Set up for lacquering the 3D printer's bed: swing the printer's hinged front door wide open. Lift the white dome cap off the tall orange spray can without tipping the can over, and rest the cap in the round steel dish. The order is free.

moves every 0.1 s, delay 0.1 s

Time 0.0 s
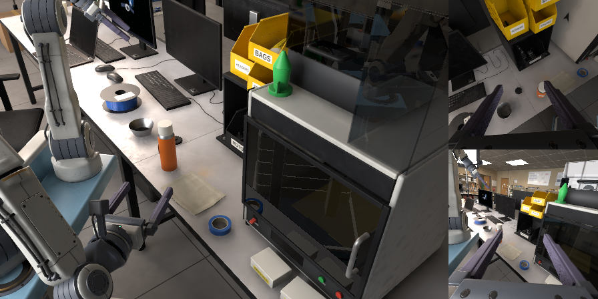C536 R463633401522507597598496478080e404581372 L420617577566573517519505402080e391577495

hold
R500502505 L501504499500499501500
R500506512499499500500 L504511496499497502500
R499514525499498500500 L508522492498494503500
R499521538498497500500 L512535488496491505500
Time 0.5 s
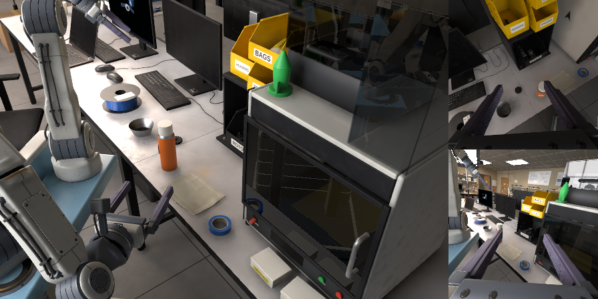C536 R463635403521507597598496479080e404581372 L421619577565574518521505402080e391577494

R499528550497496501500 L516545485495489507500
R498532557496496501500 L518551483495487508500
R498533560496496501500 L518554482495486508500
R497534560496496501500 L518555481494486509500
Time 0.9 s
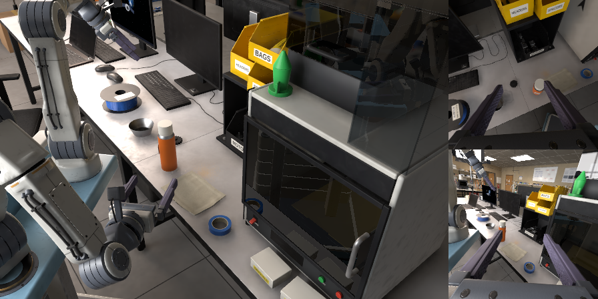C536 R463644421517511598599496484080e407582376 L427635572556580521534502406080e393576486

R497534561497496501500 L518555481494486509500
R496534561496496501500 L519554481494486509500
R496534561496496500500 L518554481495486508500
R495534561496496500500 L518554481495486508500
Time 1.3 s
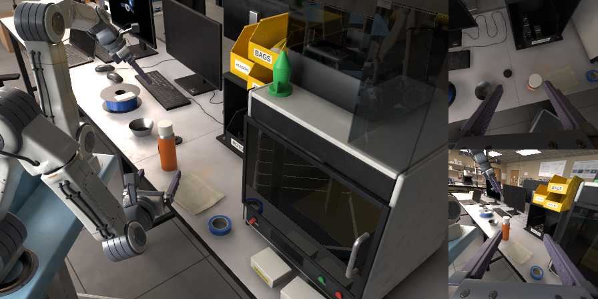C536 R461656442511515598599496489080e415584383 L433654565543587524549499413080e394576481

R496534560496496501500 L518553481495487508500
R495534560496496501500 L518551482494487508500
R495533561497496501500 L515543484495489507500
R494533561497496500500 L511532488496491505500
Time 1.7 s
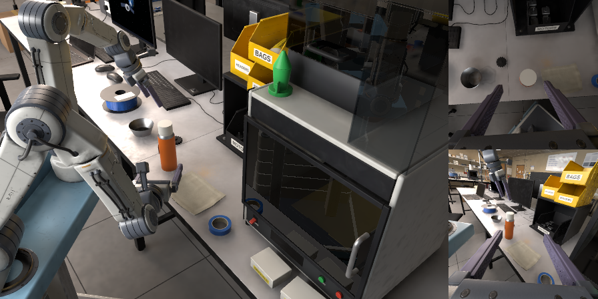C536 R460668463506519598600496495080e423588394 L440673559531592524563500422080e395576484

R494533561497496500500 L507519492
R494533561496495500500 L503509496
R494534561496495501500
R493533561496496501500
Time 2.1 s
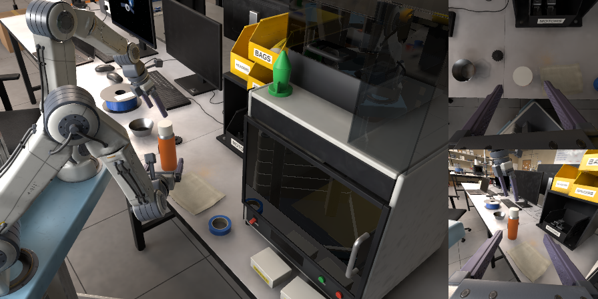C536 R458679484500523597600497501080e430596409 L442679556526594524567500426080e398577488

R493533561497496501500
R492533561497496500500
R492533561497496500500
R492533561497496500500
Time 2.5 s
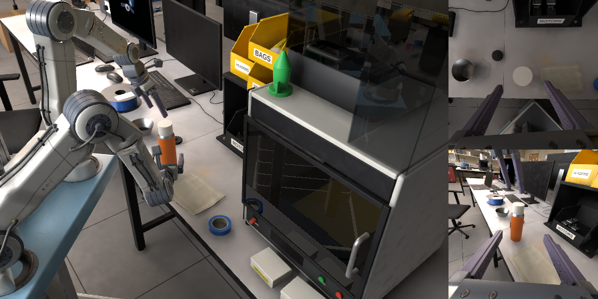C536 R455691505494527596600498506080e433606424 L442679556526594524567500426080e398577488

R491533561497496501500
R491533560496496501500
R491532559496497501500
R491530557497497500500
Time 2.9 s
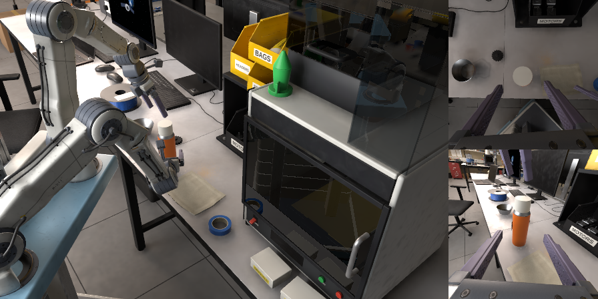C536 R451703526489531594599499512080e432618438 L442679556526594524567500426080e398577488

R492526549498497500500
R494519537498498500500
R497511523 L500500500
hold
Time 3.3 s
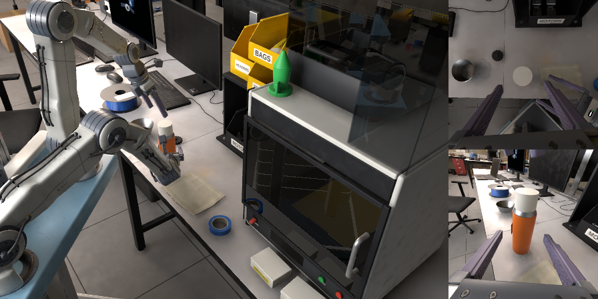C536 R448711542485534593599500516080e430630448 L442679556526594524567500426080e398577488

hold
R501500501
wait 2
R500501502 L501502500
R499502506 L502506501
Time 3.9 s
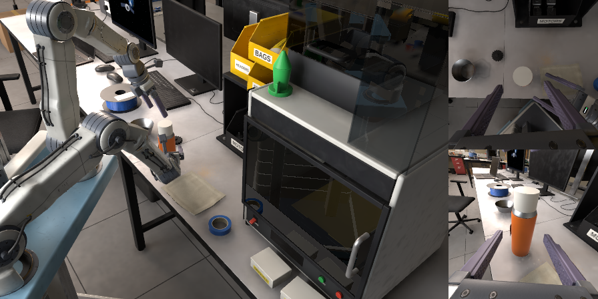C536 R448712544486534593599500515080e429632450 L442679556526594524567500426080e398577489

R498505514 L504513503
R496509522 L505520506
R496512529 L506527507500499501500
R495513533 L508530508
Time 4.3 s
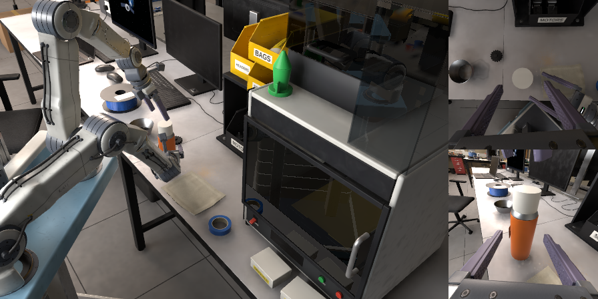C536 R448714550485534593599500515080e428635452 L443684558526594523567500426080e400577492

R495513533 L508530508
R495512532501500500500 L508529508
R496510527 L507525506
R497508521 L505519505
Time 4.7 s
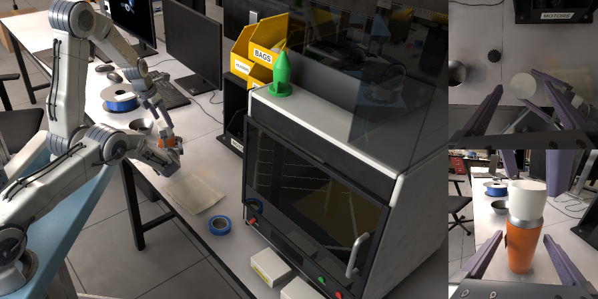C536 R446718561485534593599500516080e426645457 L446695560525594524568500427080e405580502

R498505513 L503511503
R499502506500500500500
hold
L500500500
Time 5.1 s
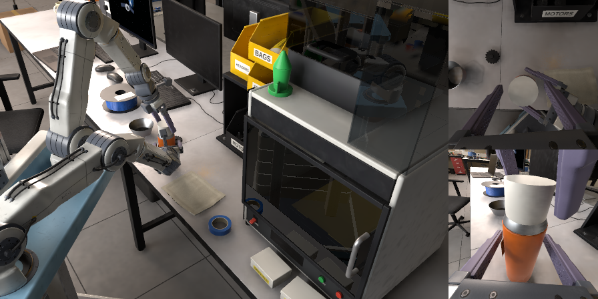C536 R445720565485534593599500516080e424652458 L447699561525594524568500427080e408582506

hold
R500499500500500500460 L500500500500500500460
R500499500500500500460 L500500499500500500460
R500499500500500500460 L500500499500500499460
R500499500500500500490 L500500499500500499490
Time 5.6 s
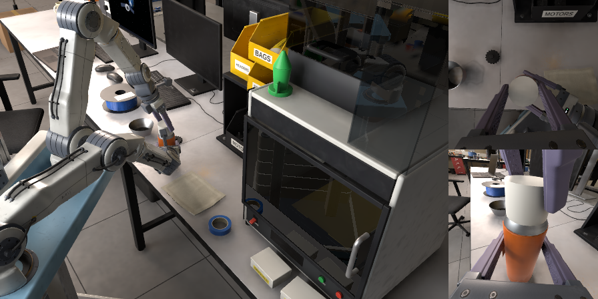C536 R445720565485534593599500516063e424652458 L447699561525594524568500427055e408582506

R500499500500500500490 L500500500500500499490
R501500500500500500490 L500500499500500500490
hold
L500499499
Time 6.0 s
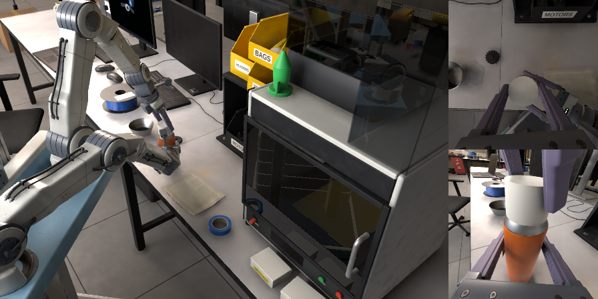C536 R445720565485534593599500516063e424652458 L447699561526594524568500427055e408582506

L500497500
L500492500
L500484500
L500476499
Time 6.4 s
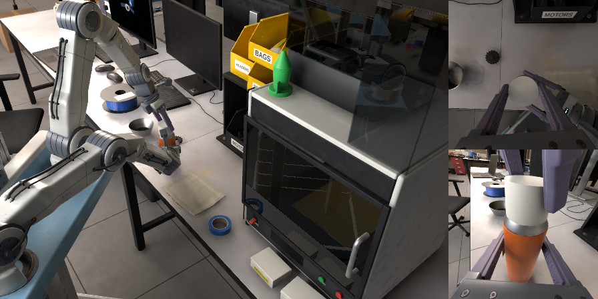C536 R445720566485534593599500516063e425652458 L447698561526594524568500427055e408582506

L500472500
L500474500
L500479500
L499487500
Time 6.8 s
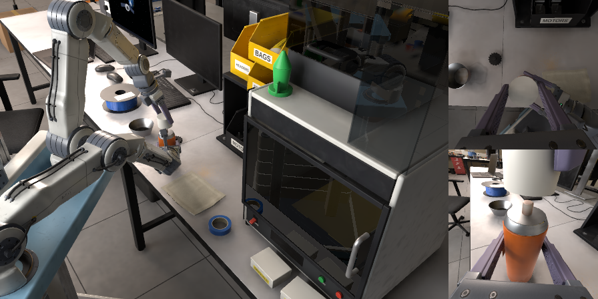C536 R446720565485534593599500516063e425652458 L447690561526594524568500427055e405579500

hold
hold
hold
R499500500500500500517 L496501506500499500500
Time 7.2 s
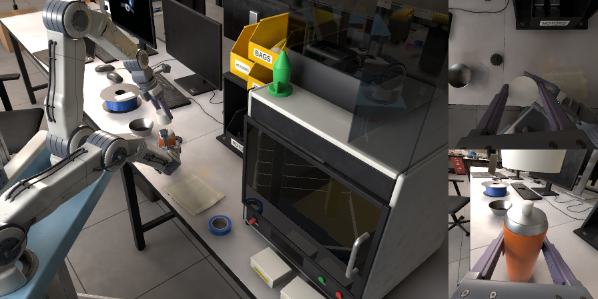C536 R445720565485534593599500516063e425652458 L447686561526594524568500427055e403579498

R499500499 L490503514500497500500
R500498493 L480506527500494500500
R503494484 L472509537500492500500
R506488469 L465513545500490500500
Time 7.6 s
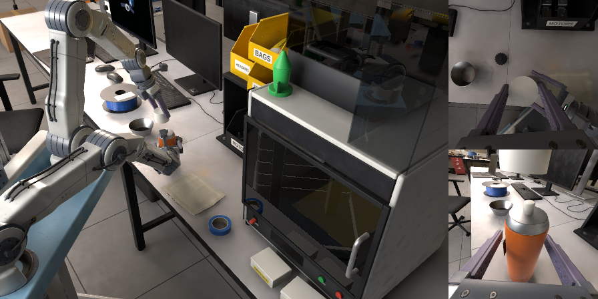C536 R445720564485534593599500516080e425651458 L443688567525594525571500430055e403579500

R509483456499501500500 L462516548500489500500
R513479447499502501500 L461519549500488500500
R517476444499504501500 L461522548501488500500
R522474444498507501500 L462526547501488501500
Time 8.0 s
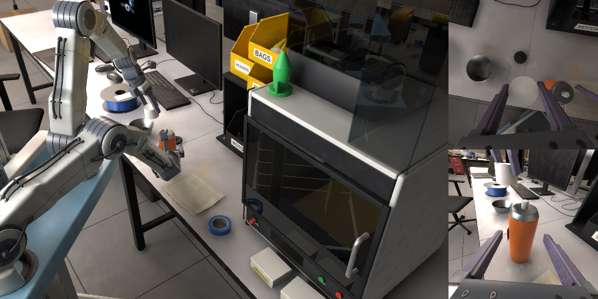C536 R449714549487535593599500514080e428638453 L430693584522594527580499439055e403583512

R527472446497509502500 L463528546501488501500
R531472447496512502500 L464531546501487501500
R533472448496513503500 L466534544500487500500
R534472449496514503500 L468536541500488500500
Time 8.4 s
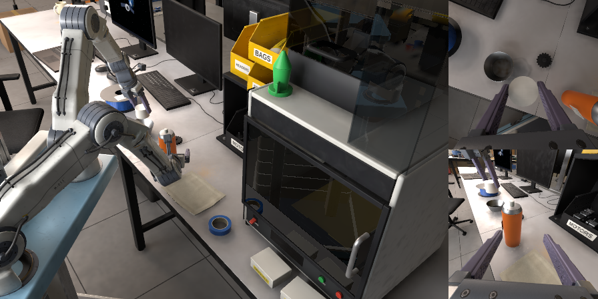C536 R458705530497537593600503502080e431622443 L417704600517594530588500452055e400591527

R535472449496514503500 L471535537501489500500
R535472449496514503500 L477529529501492500500
R535473448496515503500 L483521520501494500500
R536474448496515503500 L491512511
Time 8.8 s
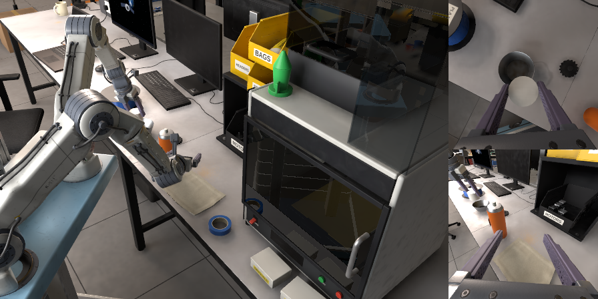C536 R470695513511542590599506485080e431609431 L408715612514594532593499463055e397601540

R536475448496515503500 L496505505
R537477447496515503500
R538479447496515503500
R539481447495516503500
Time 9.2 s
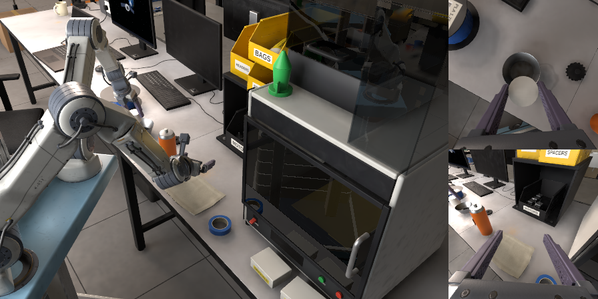C536 R483686494526546585594508467080e429599419 L406717614513594533594500465055e396604543

R539482447495516503500
R539483446495516502500
R540483445496516502500
R541484446496516503500
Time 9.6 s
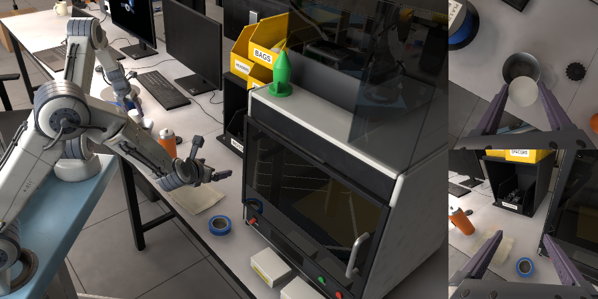C536 R497680476540552576586509449080e426593409 L406717614513594533593500465055e396604543

R541485446496516503500
R540486446495516503500
R540487445495516503500
R541487445496516502500
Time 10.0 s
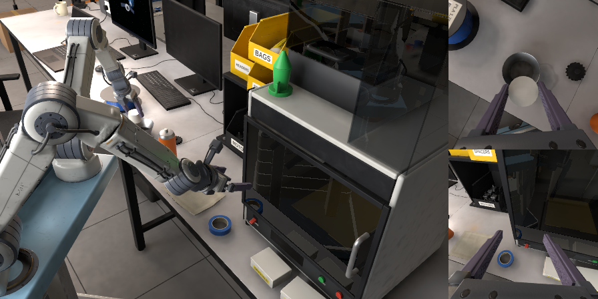C536 R511675457551557564574509434080e425591402 L406717614513594533593500464055e396604542

R541488445496516503500
R541488445496516503500
R541489445495515503500
R541490444496515502500
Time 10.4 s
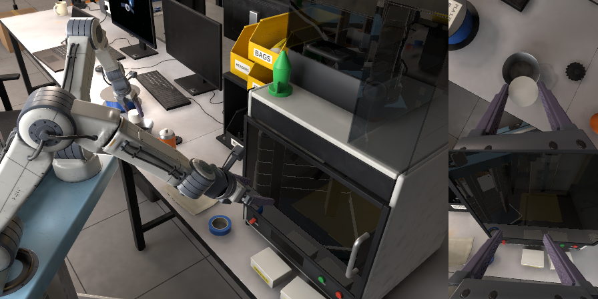C536 R525671438560562551560508420080e426591396 L406717614513594533593500464055e396604542

R541490444496515502500
R541490445496516502500
R541490445496515503500
R540490445496515503500
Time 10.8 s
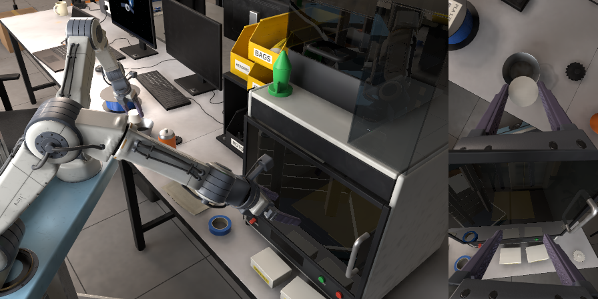C536 R540667418566566537545505411080e431593392 L406717614513594533593500464055e396604542

R540491444496515502500
R539491446496514502500
R536492450496513502500
R529494460497511502500
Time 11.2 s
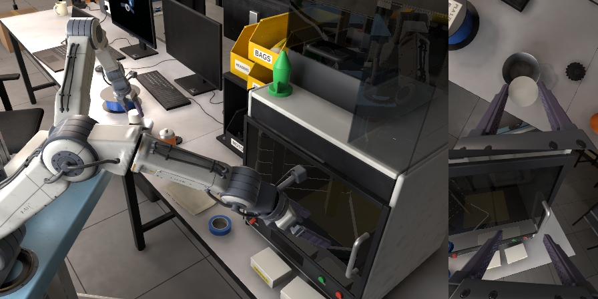C536 R554664399568569523529502404080e438600388 L406717614513594533593500464055e396604542

R520496471498508501500
R511498484
R505498493
hold
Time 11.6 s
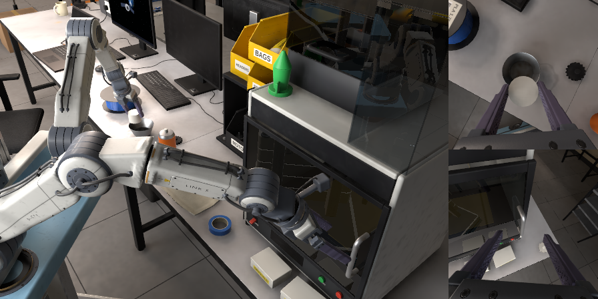C536 R560663390569571515521500402080e444606385 L406717614513594533593500464055e396604542

hold
R500500500
R500501500500500500464 L500500501
R503503501 L501503504
R506506502 L503508509
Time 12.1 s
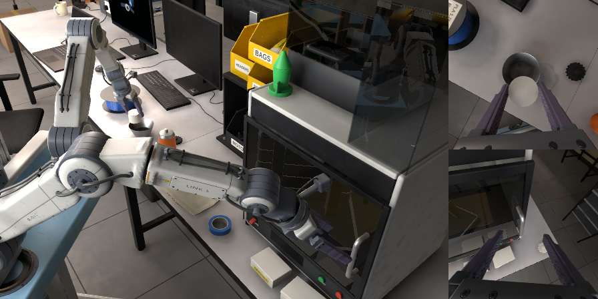C536 R561663390569571515521500402062e444606385 L406717614513594533593500465055e396604542

R512511503 L505515516
R517516504 L507521522
R520521505 L507527523
R522522506 L506530520
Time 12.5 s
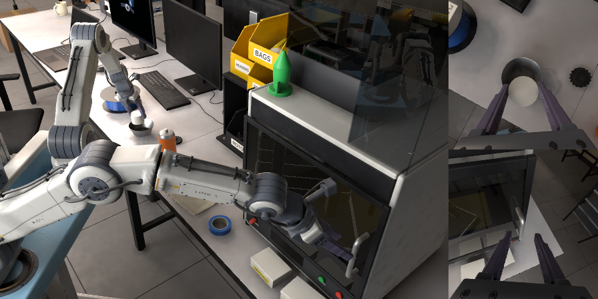C536 R565667391569571515521500402044e447611385 L408723620513594532593500464055e397609547

R522522506 L504531514
R521521506 L502530509
R517517504500501499500 L501525505
R511511503 L500520502
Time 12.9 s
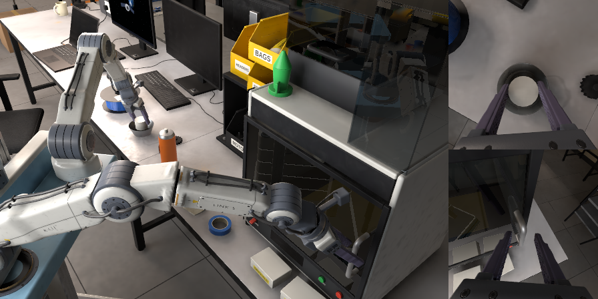C536 R572675393569571515521500402044e455623386 L409733625513594533593500464055e398619553

R506505501 L500513501
L500509500
R501501500
hold
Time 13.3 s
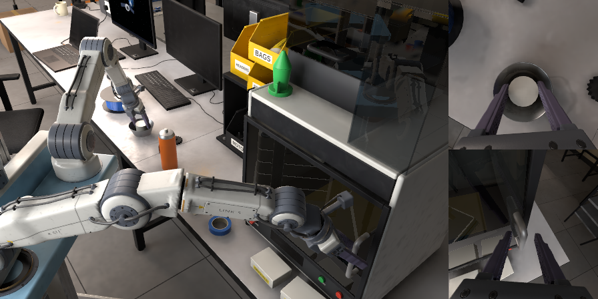C536 R574677393569571514520500402044e457628387 L409738625513594533593500465055e398624555

hold
hold
R500500500500500500460 L500500500500500500510
R500500500500500500460 L500500500500500500506
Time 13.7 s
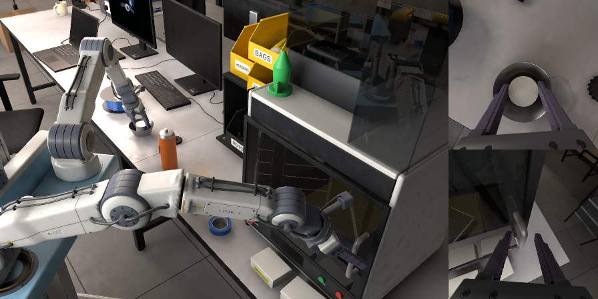C536 R575677393569571514520500402039e457628387 L409738625513594533593500464055e398624555

R500499500500500500477
hold
L500499500
L500495499
R500499499500500500500 L499488498
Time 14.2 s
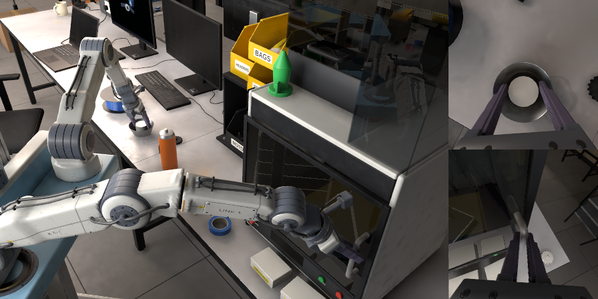C536 R575677394569571514520500402012e457628387 L409738625513594533593500464061e398624555

L498476496
L497465494
R497499497 L495455489
R493499495500499500500 L493450483
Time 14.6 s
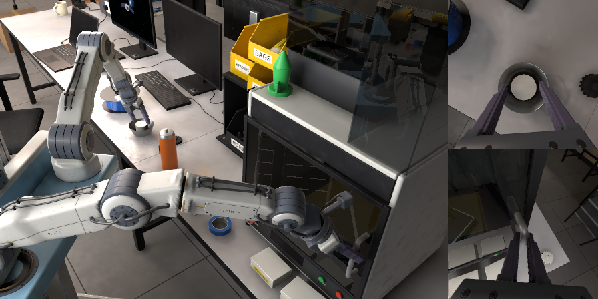C536 R574677394569571514520500402012e457628387 L409730624513593533593500464061e398619552

R485499491500498500500 L491447479
R478499487500497500500 L491449477
R468499483500496500500 L492458479
R460499480500495500500 L494470484
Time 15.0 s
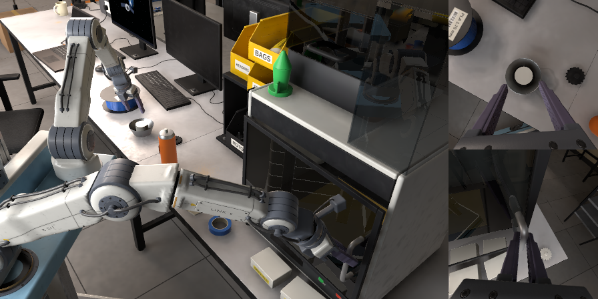C536 R569677390569570515522500402012e454621385 L406712617513593533593500465061e396604542

R453499479500495501500 L497483491
R448499479500494501500
R445499481500494501500
R443499483500494500500
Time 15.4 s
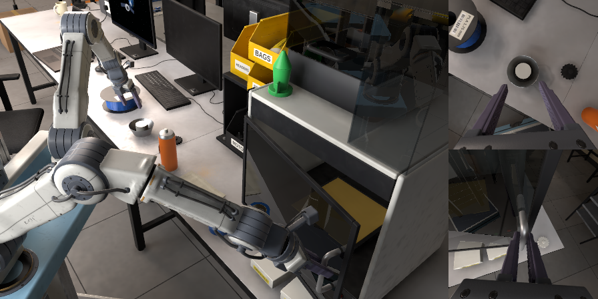C536 R553677383568571519527500404012e444606381 L405706613513594533594500465061e395598537

R445499486500494501500
R448499489500495501500
R456499492500495501500
R464499494499496500500
